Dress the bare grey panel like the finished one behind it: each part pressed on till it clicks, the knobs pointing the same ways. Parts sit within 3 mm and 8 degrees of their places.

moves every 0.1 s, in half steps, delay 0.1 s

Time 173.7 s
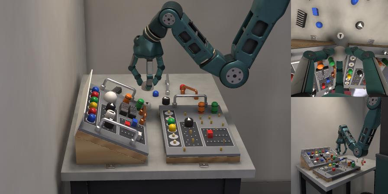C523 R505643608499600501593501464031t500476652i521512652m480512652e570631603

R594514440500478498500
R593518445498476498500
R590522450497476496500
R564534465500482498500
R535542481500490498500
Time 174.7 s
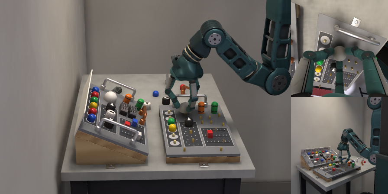C523 R530653593500600500599500484031t500476652i521512652m480512652e598635604

R500506500498498502500i480487488m518490491
R500512500
R500516502
R500514500
R500508500i480487489m518490491
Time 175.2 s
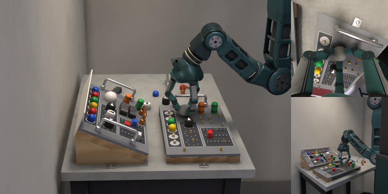C523 R530656593499600499599500485031t500476652i521512652m480512652e601635605

hold
hold
R500506500t500519491i476484485m523488488
R500514500t500529483i464478472m535481475
R500522500t500533479i460476466m539478469
R500528500i460475466m539478470
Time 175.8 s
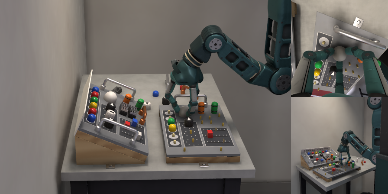C523 R530657593499600499599501485030t500477651i521512652m480511651e602635605

R502528500i460477467m539478468
Ri460477468m539478469
hold
Rt500529483i462478472m535480475
R500524500t500526486i466481477m531482479
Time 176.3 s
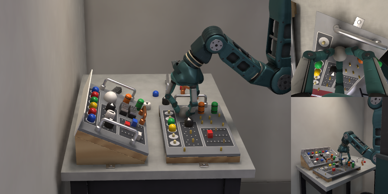C523 R530658593498600499599502485029t500477651i521512651m481511650e602635605

R500510500t500522489i470483482m527485484
R500496500t500518492i475485486m522487488
R500494500t500517492i476486487m521488489
Rt500518492i475486486m522487488
Rt500519491i474485485m523487487
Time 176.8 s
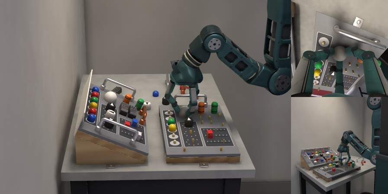C523 R530657593500600499599500485029t500477651i521512652m481511651e601635605

Rt500520491i473484484m524486486
Rt500515493i479488488m519489489
Rt500505498i492496497m507496497
R500494500t500499500i501500500m499500500
R500488500t500499500i501501500m499501500
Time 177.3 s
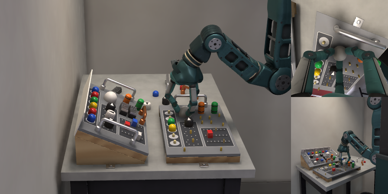C523 R530657593500600499599500485030t500477652i522513652m481511651e601635605

R500482500t500498500i502501500m498501500
Rt500497500i502501500m498501500
Rt500495500i503502500m495503500
Rt500496501i503502500m495503501
R502500500t500497501
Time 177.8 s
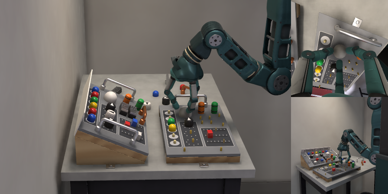C523 R530654593499600499599501485039t500472652i525514652m477513651e600635605

R500496502500502500500t500501501i498499500m501500501
R494478511500508500500t500502500m502499500
R484458522500514500500t500509497i488493496m511494496
R469452539500524502500t500503500i497498500m502499500
R458460553498532502500t500506498i493496497m507496497
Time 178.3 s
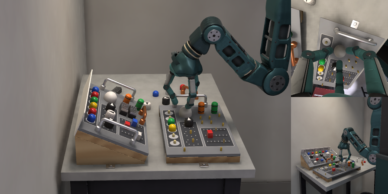C523 R528648597499600499597501478029t500476651i519511651m481511650e591635603

R449480561498536502500t500498501i503502502m497502502
R441498565500536502500t500498501
R432510567501536504500
R425514564499534504500
R416516560499530506500
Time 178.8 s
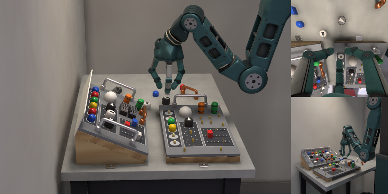C523 R512646614496600499585503447032t500475652i521512652m479512652e576632605

R409518555501528506500
R405518545501524504500
R402516538499522504500
R398516530499518506500
R397518525499516506500
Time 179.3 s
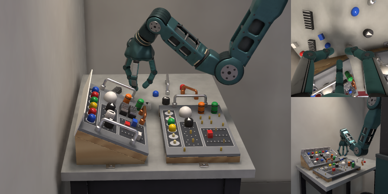C523 R487650627493600499569504428033t500475652i521512652m478512652e558625609

R396518519499516506500
R395518517499514506500
R395518515499514506500
R399518514499514506500
R418520510501510506500
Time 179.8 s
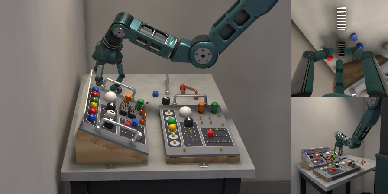C523 R458655633489599498558505419033t500475652i521512652m478512652e537610612

R444522507501506504500
R472518502501504504500
R491510498
hold
hold
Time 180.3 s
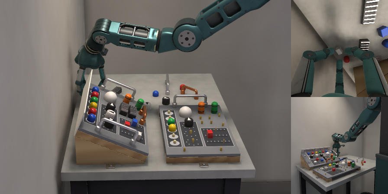C523 R448659635486599499554507416033t500475652i521512652m478512652e531603612

hold
R500514500t500502500i498499500m502499500
R500528500t500508500i496498500m507496500
R500530500500502500500t500505500i496497500m504498500
R500522498t500505500i496497500m504498500
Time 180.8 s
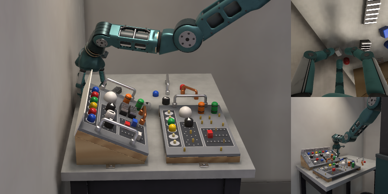C523 R448663635486599500554507416025t500480652i519511653m482510652e531603612

R500512498t500499500i496497500m501500500
Rt500502499i498499499m502499499
Rt500506497i494497497m508495496
Rt500510496i490494494m512493494
Rt500511495i489494494m514492493
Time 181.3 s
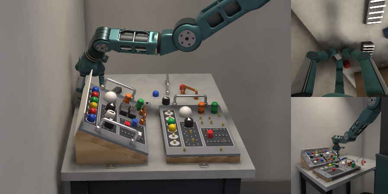C523 R448665635486599500553507416018t500482652i513507651m484509652e531603612

hold
R502496502i497498498
R510482500
R522466500500502500500t500509497i499500500m511493495
R550460494500506500500t500507498i501501501m509494496
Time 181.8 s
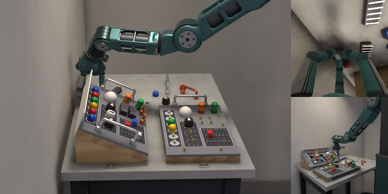C523 R450663635486599500553507416013t500482652i507504648m484509652e534606612

R574464491500510500500t500508497i499500500m510493495
R588476491500510498500t500509496i497498499m512492494
R592486492500510498500t500510495i495497497m513492493
R594500491500512498500i496498497m513492493
R592510492500512498500i497498498m513491493
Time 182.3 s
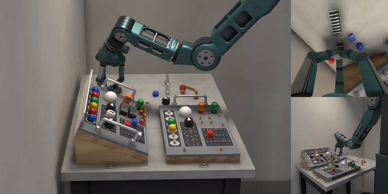C523 R471655633486599501545508411013t500482652i507504648m484509652e551621609

R590518492500512498500t500510495m513491493
R584522491500512500500
R564524493500508500500
R542524496500506498500m513491493
R518518500m513491493
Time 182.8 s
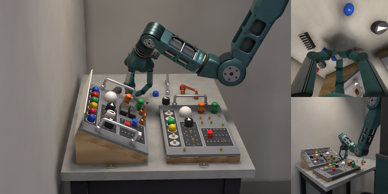C523 R492661630486599502537507407013t500482652i507504648m484509652e568630607

R504512501m513491493
Rm513491493
Rm513491493
Rm513491493
Rm513490493
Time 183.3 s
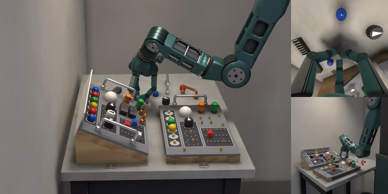C523 R493663630486599502536507407013t500482652i507504648m484509652e569630607

R500502500498498502500t500509496i499499499m511492494
R500508502494494513500t500506498i502501501m508493496
R503512504492492522500t500505498i504502502m506494497
R504512501495494517500t500504498i504503502m504495497
R502510500t500503499m504496498
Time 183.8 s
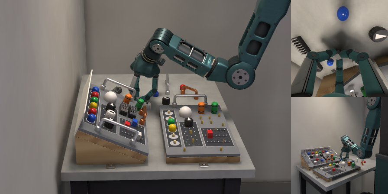C523 R493664631476597498539507408016t500482652i510506649m484509652e576632607

Rm503497498
Rt500502499i502501501m503497499
R500502500m502498499
Rm502498499
Ri502501501m502497499
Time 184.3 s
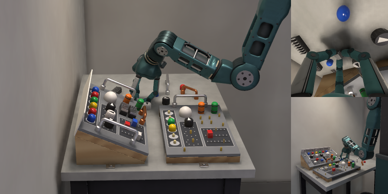C523 R493665631475597498539508408019t500481652i513507651m483510652e576632607

Rm502498499
Rt500501499i501500500m501499499
R500500500t500499500i499500500m501500500
R500498500i501500500m499500500
R500494500t500498500i502501500m499501500
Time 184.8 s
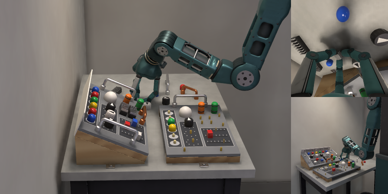C523 R493665631475597498539508408020t500480652i513507651m482510653e576632607

R498488500t500498500i503502500m498501500
R498482500t500497500i503502500m497502500
R500482500t500494500i507504501m495503500
Ri507504501
Ri506503501
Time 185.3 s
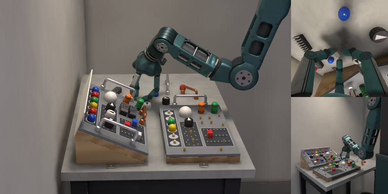C523 R493662631475597498539508408031t500475652i519511651m478513653e575632607

hold
Ri502501501
R500498500500496498500
R498494500503490493500
R496492501506482491500
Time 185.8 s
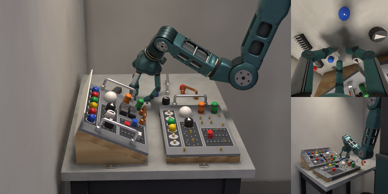C523 R493662631476597497540508409037t500473652i523513652m476514653e575632607

R494492499507474486500
R496492499507470484500
R496494501505468485500
R496494501505468485500
R494494501503470485500
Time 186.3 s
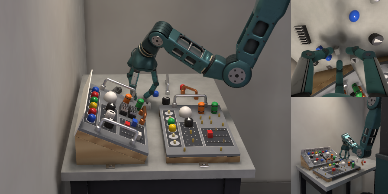C523 R492660631490599499564506424037t500473652i523514653m476514653e569630609

R494494499502474487500
R496496499502478489500
R498498500502486491500
R500504500
hold
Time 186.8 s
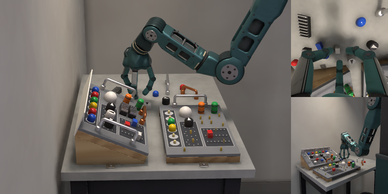C523 R492659631501600500578500437037t500473652i523514653m476514653e564628610

hold
R500500500
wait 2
R496500501500496500500
R492500502498494500500
R492500502
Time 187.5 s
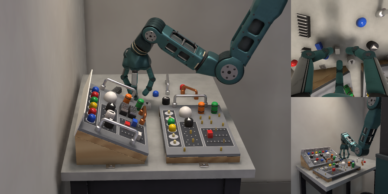C523 R491659631500600500579500439037t500473652i523514653m476514653e564628610

R494500501
hold
hold
hold
R500514500t500505500i495497500m505497500
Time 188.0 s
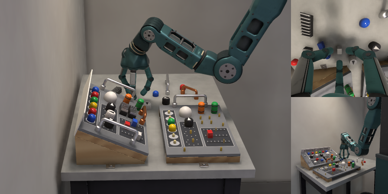C523 R490659631500600499580499439037t500473652i523514653m476514653e564628610

R500526500502500500500t500511500i490494500m510494500
R500526500t500504500i497498499m503498499
R500520500t500504498i494496497m507496497
Rt500502500i498499500m503498500
R500504500t500503501i498499501
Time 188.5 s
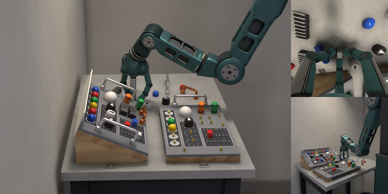C523 R490665631500600500580500439018t500481651i515509651m485508651e565629610

Rt500502501i498499501m501499501
Rt500501499i497498499m503498499
Rt500506497i492495496m509495496
Rt500509496i488493494m512493494
Rt500507498i491495496m508495496
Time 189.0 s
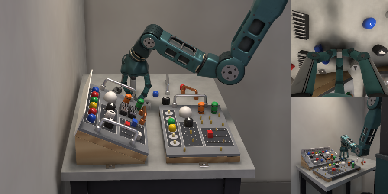C523 R490665631500600500580500439013t500484651i513507652m489507652e565629610

R500492500t500506498i492495496e502494500
R500478500t500507497i492495495m504498498e502480500
R500464500i492494495e502466500
R500452500m503498498e500458500
R500446500i493494496e498456500
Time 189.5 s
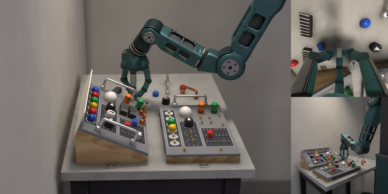C523 R490657631500600500580500439010t500484652i512507651m491505651e565622610

R500450500i493494496e498458500
R500458500t500506497i494494496m503498498e500460500
R500460500i493494496e502460500
R500462500i493494496e502460500
R500462500i493493496e502460500
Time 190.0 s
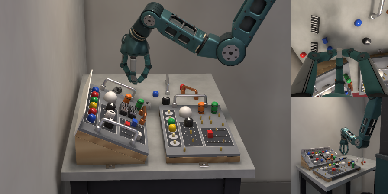C523 R490645631500600500580500439011t500484652i513507651m490506650e565611610

R500460500t500507497i493493496e502460500
R500458500i493493496m503498499e500460500
R500462500i493493496e502460500
R500474500i493493496e506462499
Ri493492496
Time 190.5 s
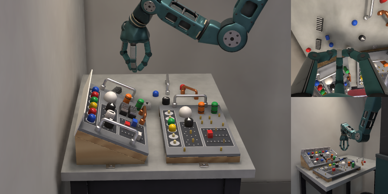C523 R490636631500600500580500439011t500484652i513507652m490506651e565602610

R500498500i493492495m502498498
Ri493492496m502498499
Ri494492495m502498499
Ri493492495m502498499
R502498498i493492495m502498499
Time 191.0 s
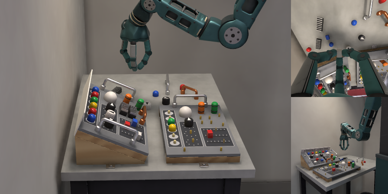C523 R490635631500600500580500439011t500484652i512507651m490506651e565599610

R515502481500502500500i494492496m502498499
R533508459500504500500i494492496m502498499
R549512439500506500500t501508496i493492495
R560512425500508500500i493491495m502498499
R567514417500508500500i493491495m501498499
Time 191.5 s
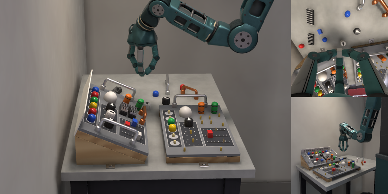C523 R498637621500600500577500437011t500485652i512507651m490506651e572602606

R567514417500506500500i493491494m502498498
R565516418t501509496i491490494m504497498
R565516418t501510495i490489493m505496497
R565516418498498498500t501511495i490489493m505496497
R565516418498496498500t501511495i490489493m505496497
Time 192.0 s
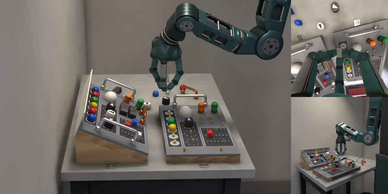C523 R517641596500600500575501434010t500485651i512507651m490505651e591605602

R565516418500494498500t501511495i490488493m504496498
R565516418500492498500t501510495i490488493m504496498
R565514418498490498500t501510495i490488493m504496498
R565514418498488498500t501510495i490488493m504496498
R565516418498486498500t501510495i490488493m504496498
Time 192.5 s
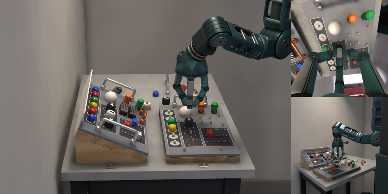C523 R533645575500600500580501440010t500485651i512507651m490505651e597606604

R565516418500484498500t501510495i490488493m504496498
R565516416500484498500t501510495i490488492m504496497
R563516418498484498500t501509495i491488493m503497497
R550520435498488498500t501509495i491488493m503497498
R534524455498492498500t501510495i490488493m503497498
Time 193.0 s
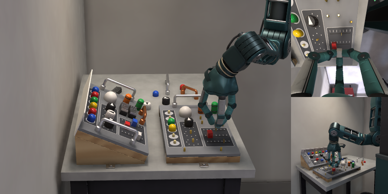C523 R552650552499600500588501452010t500485651i512507651m490506651e596606602

R518520476t501509496i492489494m501498500
R505512493500498498500t501507497i493491496m500499500
Rt501508497i493491496m500498500
Rt501508496i493491495m500498499
Rt501508496i493491495m500498499
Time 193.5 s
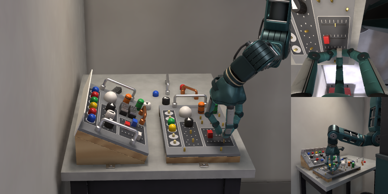C523 R554653549500600500589500454011t500485652i513507652m490506651e596606601

Rt501507496i493492495m500498499
R500500498i493491495m501498500
R501504496i493491495m500498500
R503506493502502500500t501508497i493491495m500498500
R503506495t501508497i493491495m501498499
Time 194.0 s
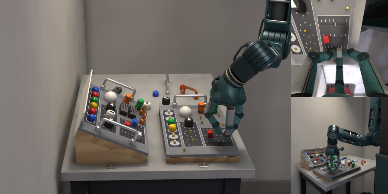C523 R554654548500600501588500453011t500485651i512507652m489506651e596606600

R502506498500500500500t501508496i493491495m501498499
R500508500t501508496i493491495m500498499
R500506502t501508496i493491495m500498499
R498504502i493491495m500498500
R498502500i493491495m500498500
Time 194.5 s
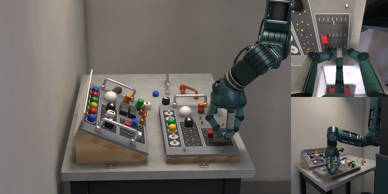C523 R554656548500600501588500453011t500485651i512507652m489506651e596606600

R496500499i493491495m500498500
Ri493491495m501498500
Rt501508496i493491494m501497499
R502502500t501508496i493491495m501497499
Rt501508496i493491495m500498499
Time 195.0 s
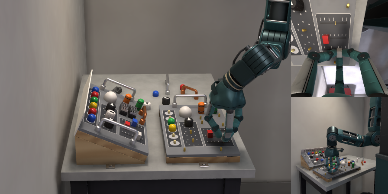C523 R554656548500600501588500453011t500485651i512507651m490506651e596606600

R502504502t501508496i493491495m500498499
R500508502t501508496i493491495m500498499
R500508500t501508496i493491495m500498499
R500506500t501508497i493491495m500498500
Rt501508497i493491495m500498500
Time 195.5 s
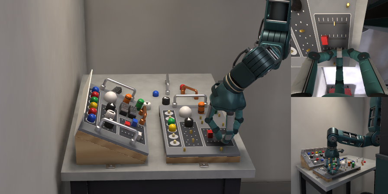C523 R554657548500600501588500453011t500485651i512507651m489506651e596606600

Rt501508496i493491495m500498500
Rt501508496i493491495m500497499
Rt501506497i494493496m500498500
Rt500502499i498497499m500499500
Rt500499500i501500500m499500500
